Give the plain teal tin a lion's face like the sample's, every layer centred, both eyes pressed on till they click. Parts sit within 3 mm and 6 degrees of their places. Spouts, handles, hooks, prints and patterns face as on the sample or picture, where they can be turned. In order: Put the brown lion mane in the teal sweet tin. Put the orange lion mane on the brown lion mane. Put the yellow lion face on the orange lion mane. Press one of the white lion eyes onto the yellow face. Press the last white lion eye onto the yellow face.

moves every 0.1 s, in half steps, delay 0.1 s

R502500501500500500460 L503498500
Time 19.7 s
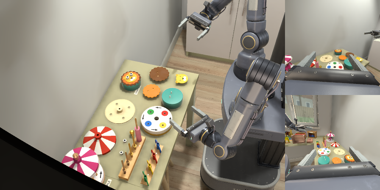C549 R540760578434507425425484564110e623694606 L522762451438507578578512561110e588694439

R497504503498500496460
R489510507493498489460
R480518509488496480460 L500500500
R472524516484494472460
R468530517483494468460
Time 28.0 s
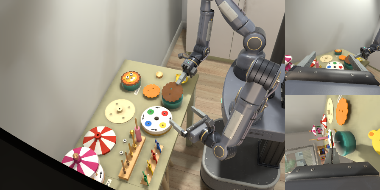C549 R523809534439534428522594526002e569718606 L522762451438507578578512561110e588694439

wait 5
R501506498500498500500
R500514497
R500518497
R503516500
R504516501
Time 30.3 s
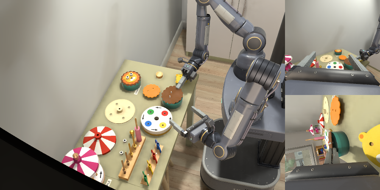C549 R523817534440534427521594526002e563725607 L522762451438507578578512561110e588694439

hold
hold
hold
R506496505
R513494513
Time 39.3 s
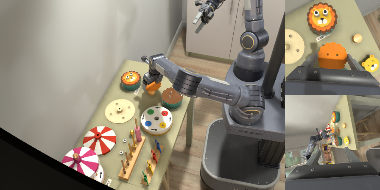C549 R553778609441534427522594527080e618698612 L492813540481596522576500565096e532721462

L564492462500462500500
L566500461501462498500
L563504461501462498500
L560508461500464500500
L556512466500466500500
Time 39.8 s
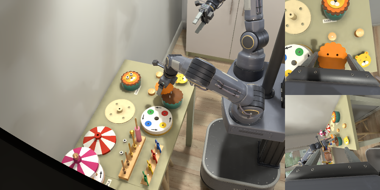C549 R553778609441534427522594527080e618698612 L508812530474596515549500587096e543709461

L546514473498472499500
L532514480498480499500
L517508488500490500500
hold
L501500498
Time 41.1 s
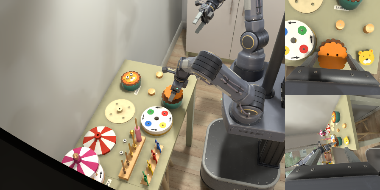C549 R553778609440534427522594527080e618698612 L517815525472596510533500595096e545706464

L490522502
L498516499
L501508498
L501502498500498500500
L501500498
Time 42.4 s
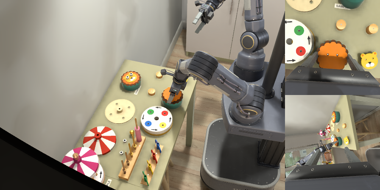C549 R553778609440534427522594527080e618698612 L515820526472596509532500595096e542708466

hold
hold
hold
hold
hold
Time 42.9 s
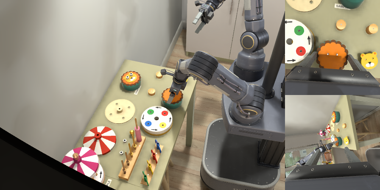C549 R553778609440534427522594527080e618698612 L515820526472596509532500595104e542708466

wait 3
L503478500
L505458504
L514452527500494500500
L525458554500488500474
L533474576500486500500
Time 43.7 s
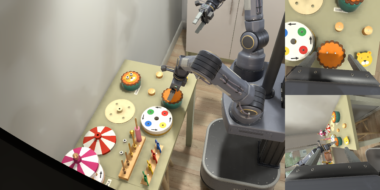C549 R553778609440534427522594527080e618698612 L517812530472596508529500596104e546705467

L536492586500486500500
L539502591500486500500
L539506589500488500500
L535524580502488501500
L531542567502488501500
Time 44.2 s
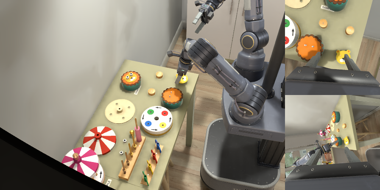C549 R553778609440534427522594527080e618698612 L526811553471596504517500599078e543709490

L521548543500490500500e486536564
L511542522500494500500
L504524508
L502508501
hold
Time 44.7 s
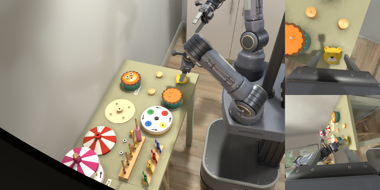C549 R553778609440534427522594527080e618698612 L530821562471596502511501599078e541715500

hold
L501498498
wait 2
L501514498502498501500
L501528498502496501500
L503530497
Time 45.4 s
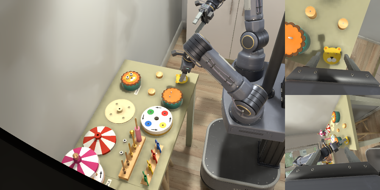C549 R553778609440534427522594527080e618698612 L530823562471596503510500600078e541717501

L501522496500500500491
L501514498
L501508498
L501502498
hold
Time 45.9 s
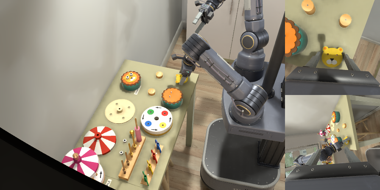C549 R553778609440534427522594527080e618698612 L530828562471596503509500600078e540718503

hold
hold
hold
hold
hold
hold
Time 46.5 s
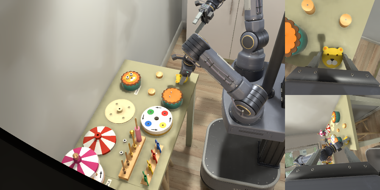C549 R553778609440534427522594527080e618698612 L530828562471596503509500600070e540718503

hold
hold
hold
L501478498
L501454496
L496428483500504500500
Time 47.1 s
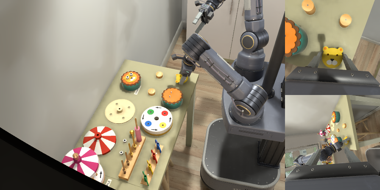C549 R553778610440534427522594527080e618698612 L530825562471596503509500600070e541716501

L487418466500508500500
L475434436500510500500
L467460411500512500500
L462478399501514498500
L458486396500514500500
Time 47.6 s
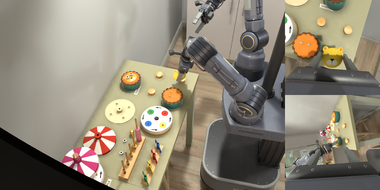C549 R553778609441534427522594527080e618698612 L524809547471596505518500598070e545706477

L460498400500514500500
L466512412500512500500
L479530441500510500500
L492540475500506500500
L499530494
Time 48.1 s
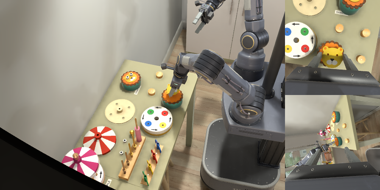C549 R553778609440534427522594527080e618698612 L515813526472596509529499596070e546706464

hold
hold
hold
L501498498500502500500
hold
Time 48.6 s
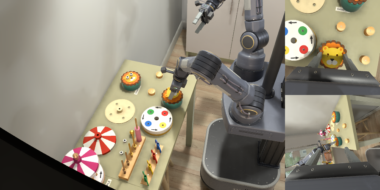C549 R553778609440534427522594527080e618698612 L515815526472596509530500595070e545706464

L501498498500500500500
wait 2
L498504499
L497510500
L497516500
L500518500
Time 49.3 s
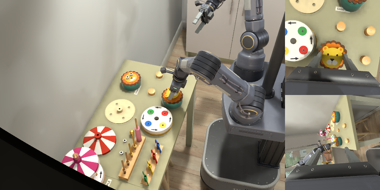C549 R553778609440534427522594527080e618698612 L515817526472596509530500596070e544707465

L501512498
hold
hold
hold
hold
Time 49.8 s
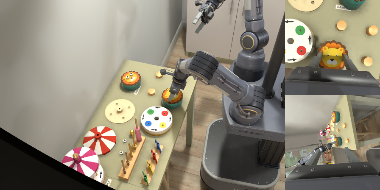C549 R553778609440534427522594527080e618698612 L515819526472596509530500595070e543708466

hold
L501500498500500500509
hold
hold
hold
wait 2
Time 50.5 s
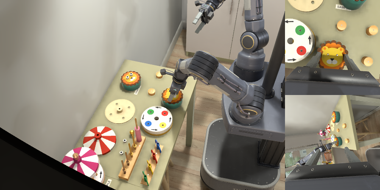C549 R553778609440534427522594527080e618698612 L515819526472596509530500595079e543708466

hold
hold
L501478498
L495456496
L471448484498500496500
L444456470496498489460
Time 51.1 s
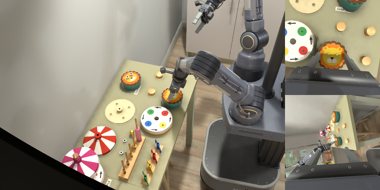C549 R553778609440534427522594527080e618698612 L514813525472596509530500595079e546706462

L422476459496498486460
L416494454496498486460
L412502453496498486500
L410502452496498486500
L412504453496498486461
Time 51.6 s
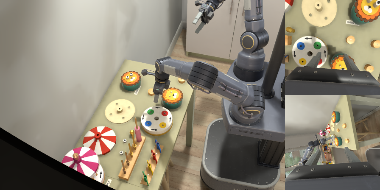C549 R553778609440534427522594527080e618698612 L492809514485599504528500596060e538715455

L412502453496498486500
L411502451496498486500
L415502449496498486500
L421504438496498486500
L426506429496498489500
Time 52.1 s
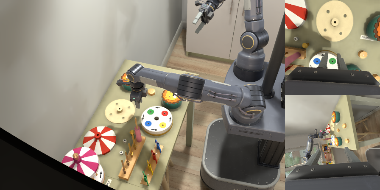C549 R553778609440534427522594527080e618698612 L468810501499600501526500597028e527729456

L437508422498498493500
L446510412498498496500
L461512406
L472516405
L484534412
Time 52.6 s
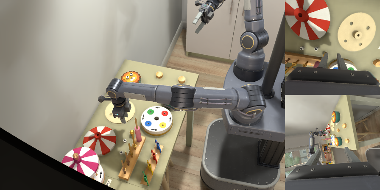C549 R553778609440534427522594527080e618698611 L454814479505600499525500597028e523740452

L494552425
L502556450
L506548471
L505528488
hold
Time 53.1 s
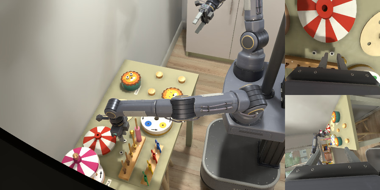C549 R553778609440534427522594527080e618698612 L453826464505600499525500597028e523746446

hold
hold
hold
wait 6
L504512501
L504524501
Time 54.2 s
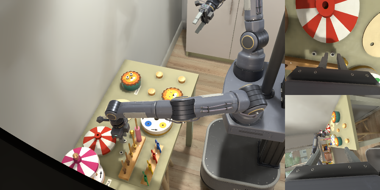C549 R553778609440534427522594527080e618698612 L453827464505600499525500597028e523746446

L503526500
L501520498500500500500
hold
hold
L502498501
